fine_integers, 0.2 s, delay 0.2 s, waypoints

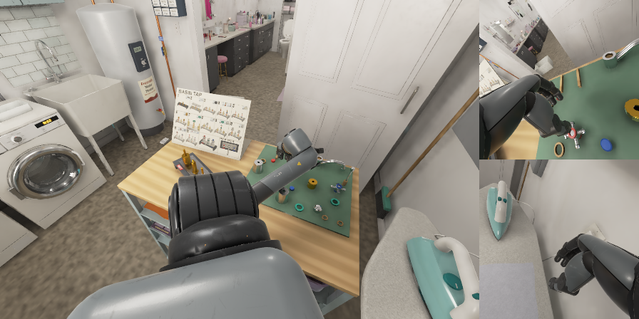R 527 -238 1109, 0 0 -100, 98 18 0, 34, tips 17 21 123, 26 72 125, 6 72 125, -15 72 121. L 398 615 989, -1 2 -100, -25 -97 -2, 47, tips 17 -15 124, 26 -78 125, 6 -79 124, -13 -41 66. Base. Head 77 43. Camera 69 81 1550, 17 72 -68, 97 -23 0
52690,-23776,110863,20102,24105,-52,3409,1662,2148,12341,2581,7210,12476,560,7203,12454,-1486,7243,12102,39809,61539,98942,-30984,3871,176,4712,1705,-1492,12370,2640,-7832,12474,560,-7878,12445,-1314,-4055,6642,0,0,0,13392,7425

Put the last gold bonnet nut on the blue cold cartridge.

52705,-23800,110887,20146,24167,-98,3453,1668,2215,12371,2593,7255,12482,560,7219,12410,-1505,7246,12099,48534,55139,98101,-31149,2248,47,4812,1699,-1505,12371,2679,-7886,12472,560,-7854,12435,-1330,-4044,6590,-1,13,0,13303,7434
